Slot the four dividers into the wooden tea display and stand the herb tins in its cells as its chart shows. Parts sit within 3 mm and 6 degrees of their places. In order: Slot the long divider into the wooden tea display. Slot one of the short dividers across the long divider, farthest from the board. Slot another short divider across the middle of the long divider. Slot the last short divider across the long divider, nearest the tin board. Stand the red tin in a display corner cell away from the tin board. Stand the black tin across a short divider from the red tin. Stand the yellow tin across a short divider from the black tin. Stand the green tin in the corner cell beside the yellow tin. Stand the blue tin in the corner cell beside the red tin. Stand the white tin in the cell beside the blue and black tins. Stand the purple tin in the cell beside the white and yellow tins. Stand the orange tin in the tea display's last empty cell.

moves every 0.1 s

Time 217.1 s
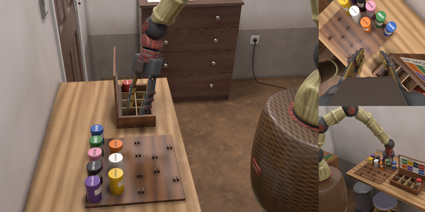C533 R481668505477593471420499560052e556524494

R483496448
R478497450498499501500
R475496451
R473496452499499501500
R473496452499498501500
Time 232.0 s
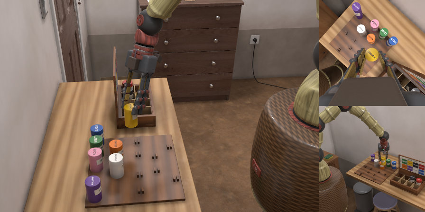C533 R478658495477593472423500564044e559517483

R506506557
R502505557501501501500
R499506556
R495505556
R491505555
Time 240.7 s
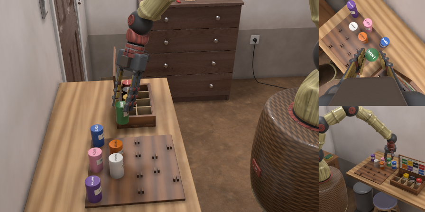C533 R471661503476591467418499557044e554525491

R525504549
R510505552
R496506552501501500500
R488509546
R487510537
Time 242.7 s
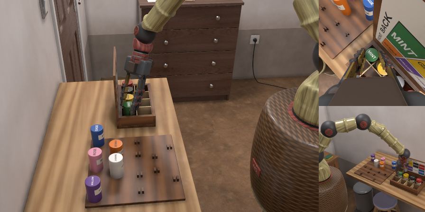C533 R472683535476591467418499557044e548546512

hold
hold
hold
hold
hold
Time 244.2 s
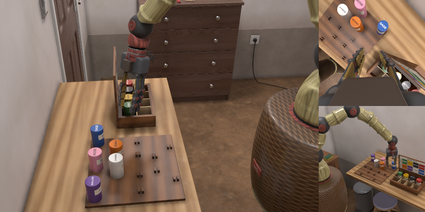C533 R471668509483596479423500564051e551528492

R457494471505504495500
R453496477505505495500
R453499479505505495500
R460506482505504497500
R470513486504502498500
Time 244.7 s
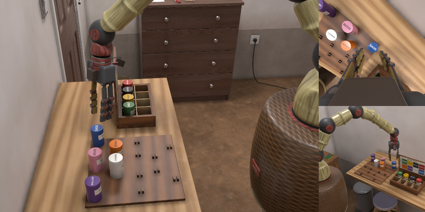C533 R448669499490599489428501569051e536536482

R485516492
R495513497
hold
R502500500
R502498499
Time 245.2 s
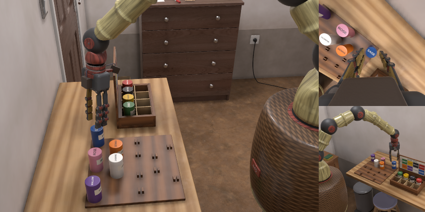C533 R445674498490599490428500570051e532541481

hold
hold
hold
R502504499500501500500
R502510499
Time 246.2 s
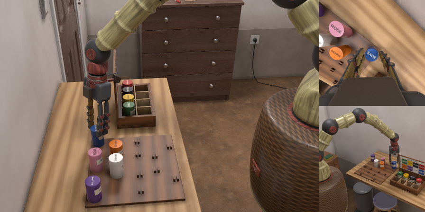C533 R445683497490599490429500570050e529546482

R501499499
hold
hold
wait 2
R502488499
R504477500
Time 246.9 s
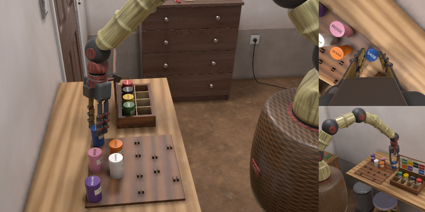C533 R445681497490599490429500570044e530546482

R513465505
R526461510
R538466515
R547476519
R551486522
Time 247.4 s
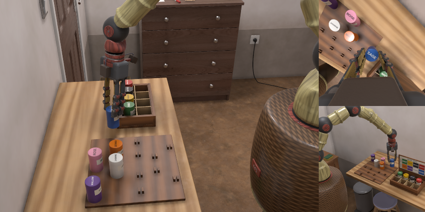C533 R462666504489599490429499570044e542530483

R548489527
R543491534
R535491541
R526491548
R518491552
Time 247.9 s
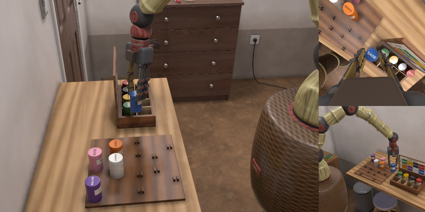C533 R480662524489599490429500570044e554523492

R509491554
R504492555
R501491555
R501491555
R501493555
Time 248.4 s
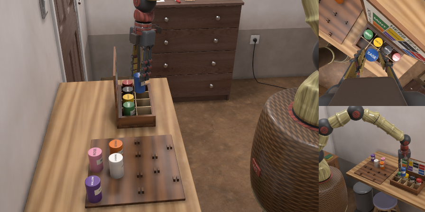C533 R482658554490599489429500570044e556528506

R502495555
R501500555
R501507552502500500500
R501518540
R501525526
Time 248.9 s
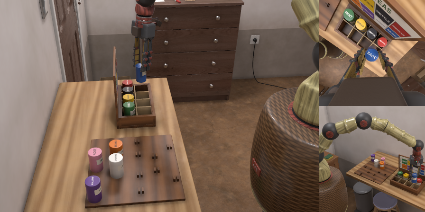C533 R482663579491599490429500570044e554540520

R501523511
R501515503
R502505499
R502501498
hold
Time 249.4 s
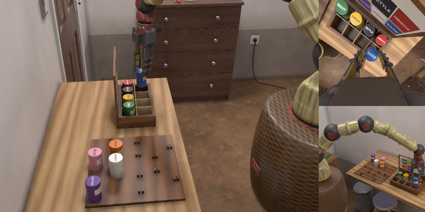C533 R482669581490599491429499570044e552546523

hold
R501508498500501501500
R501518497
R502526497500500501500
R501524499
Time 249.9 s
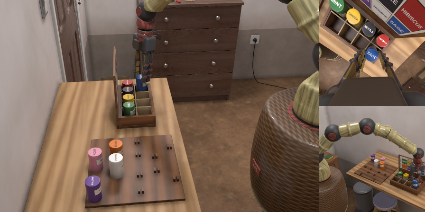C533 R482678581489599491429499570044e551550525

R501517499
R502510499
R501503500
R502501499500500500508
R501500499
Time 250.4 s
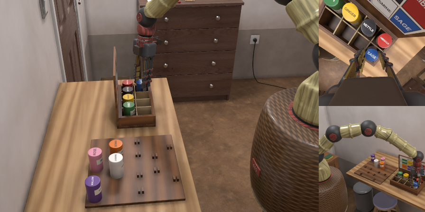C533 R482683581489599491429499570044e550553526

hold
hold
hold
hold
hold
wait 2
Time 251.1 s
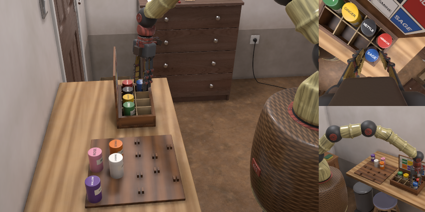C533 R482683581489599491429499570052e550554526

R501488499
R501477496
R499468483
R499469465
R498477451
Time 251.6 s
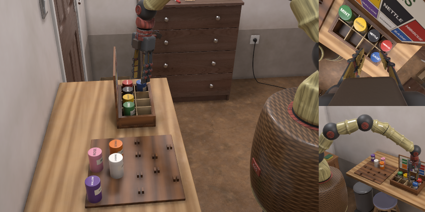C533 R481672572489599491429498570052e552544520

R498486444
R497492443
R497494443
R497495443
R498496442
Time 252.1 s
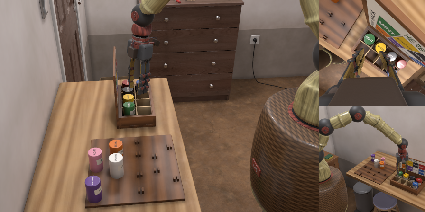C533 R479669542489599492429498571052e552532504

R497496442
R497496442
R496495443
R496496443
R494496443
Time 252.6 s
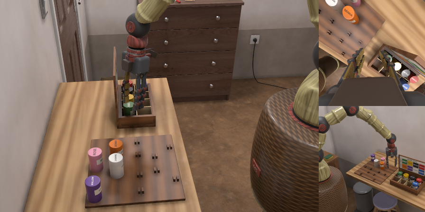C533 R476668512489599491429498570052e551525489

R493496443
R493495443
R492496443
R491496443
R491497443499499499500
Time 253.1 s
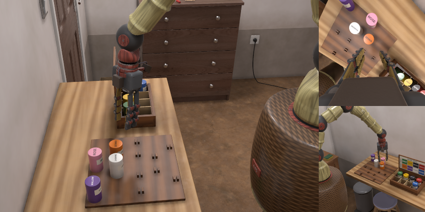C533 R471667483489599491429499570052e549522474

R490499444
R490502445499500500500
R493509452
R495514462
R497516479
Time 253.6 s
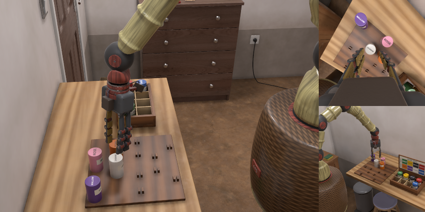C533 R466671459490599491429499570052e545525461

R499513492
R501507500
hold
R501498501
hold
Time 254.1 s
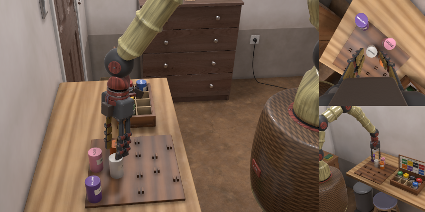C533 R466674458490599490429500570052e543527461

hold
hold
R501499501
hold
R501498501
R501498501
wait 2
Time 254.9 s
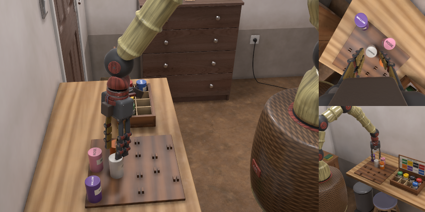C533 R466674458490599490429500570052e543527461

R501504499
R501510499
R501516499
R501517500499499500490
R501514500
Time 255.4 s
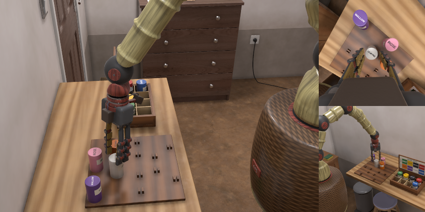C533 R466681458490599490428500570052e540531461

R501508500
R501503500
hold
hold
hold
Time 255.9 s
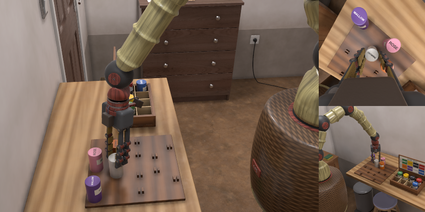C533 R465683458490599489428500570044e538533461

hold
R501488500
R501476500
R501459501
R502449503
R503446514
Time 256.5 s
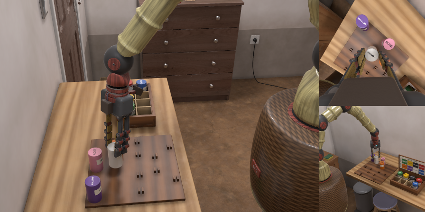C533 R466669458490599489428500570044e545524461

R505452527
R507466542500501499500
R507478551
R509491557
R509498558501500500500
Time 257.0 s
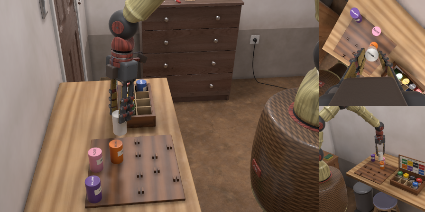C533 R469654479490599489429500570044e553517470

R511502558
R511502557
R511502556
R510502556
R510503556
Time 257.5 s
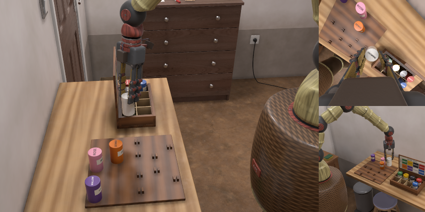C533 R474656509490599490429500570044e555519484

R510503557
R509503557
R510503556
R510503556502501501500
R510503556
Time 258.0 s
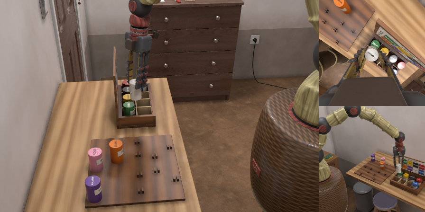C533 R479658539490599490429500570044e555525499

R510505555
R510509553
R509516545
R506520535
R504518519
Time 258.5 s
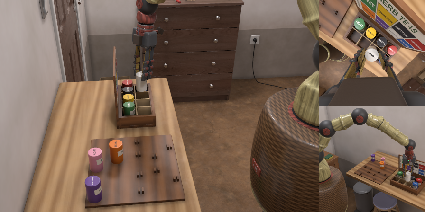C533 R483665565490599491429499570044e554536514

R502513506
R501506498
R501501497
hold
Re494502505
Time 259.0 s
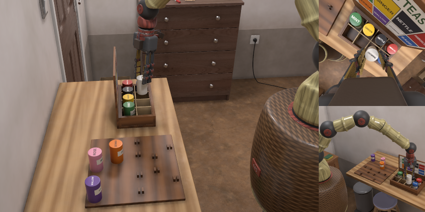C533 R484670566489599491429498571044e554538515

R501498500
hold
R501499499
R501506498
R501516498500500499500
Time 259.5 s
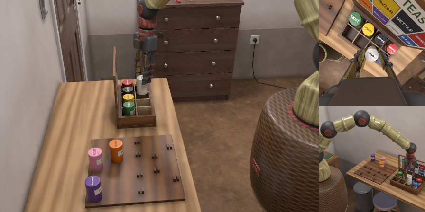C533 R483671566489599492429498571044e553538516

R501523498
R500523499
R501518499
R502510499
R502504499
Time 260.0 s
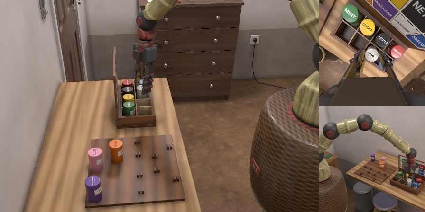C533 R483682566491599491429500571044e550545518

R502501499500500501508
R501500499
hold
hold
hold
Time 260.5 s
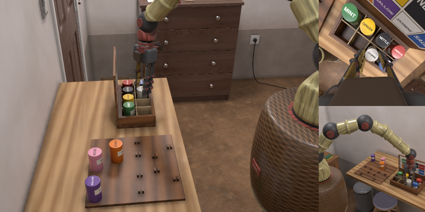C533 R483683566490599491429499571044e550546519

hold
hold
hold
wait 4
R502498498
hold
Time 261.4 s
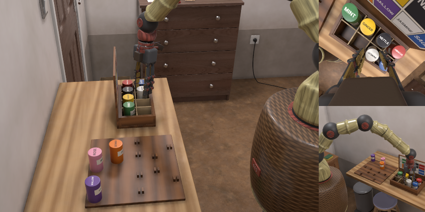C533 R483683566490599491429499571052e550546518

hold
R501497499
hold
R501496499
R502488499
R501477496
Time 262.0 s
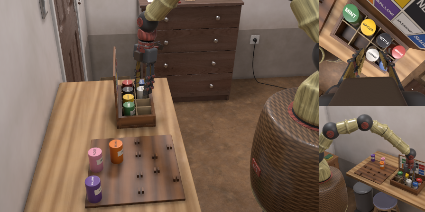C533 R483681566490599491429499571052e550545518

R499470482
R497471464
R496478450
R495485444
R495492441499499499500
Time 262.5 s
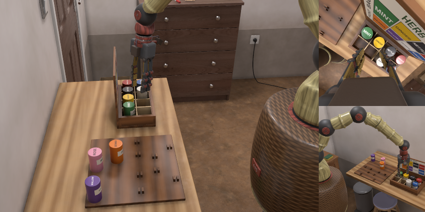C533 R481669547490599492429498571052e552532506

R494495442
R494497442
R493496442
R492496442
R490495442
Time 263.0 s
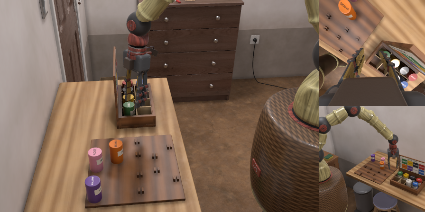C533 R477668518490599491429499570052e550526490

R489497442
R487497443
R486496444
R485496444
R484496444
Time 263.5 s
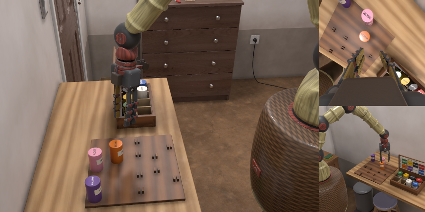C533 R469667488491599491429499570052e547524475

R484496444
R483496444
R483496444
R483497444
R483497444
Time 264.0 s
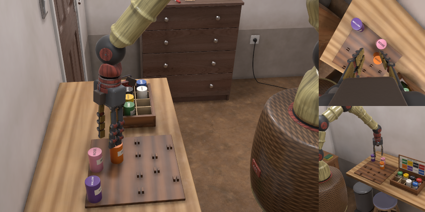C533 R460666459491599491429499570052e542525461

R484499445
R485502446
R487509453
R489514463
R494517479
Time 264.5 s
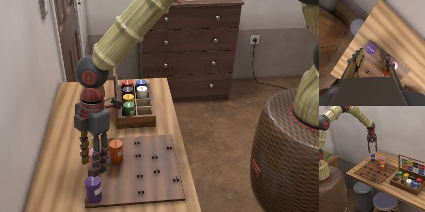C533 R452670433491599491429500570052e536531448

R498514493
R501507501
hold
R501498502
hold
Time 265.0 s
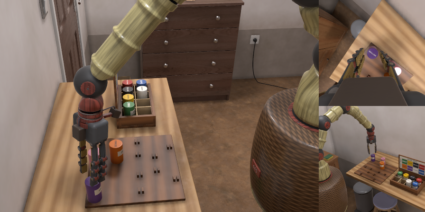C533 R451674431490599490429500570052e535534446

hold
hold
R501498502
R501498503
hold
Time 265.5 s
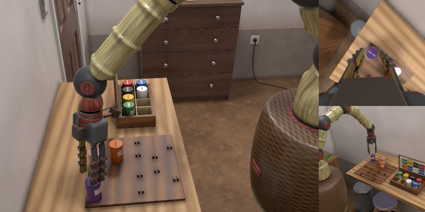C533 R451674431490599490429500570052e534534447

hold
hold
R502504502
R503510504499500500500
R503516504
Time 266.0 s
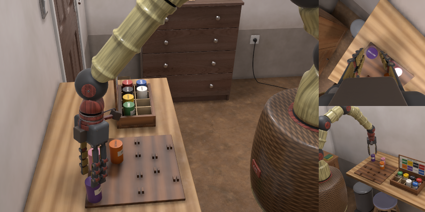C533 R451677432491599490429500570052e534536447

R501517503499500500490
R501514501500500500500
R501508501
R502503500
R502500501
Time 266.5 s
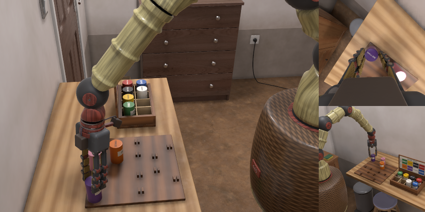C533 R451683432491599490429500570045e531540447

hold
hold
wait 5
R502498500
hold
hold
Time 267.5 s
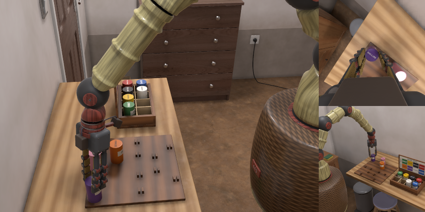C533 R451683432490599490429500570044e531539447

R501498501
hold
R501492501
R501483501
R502471506
R505460515
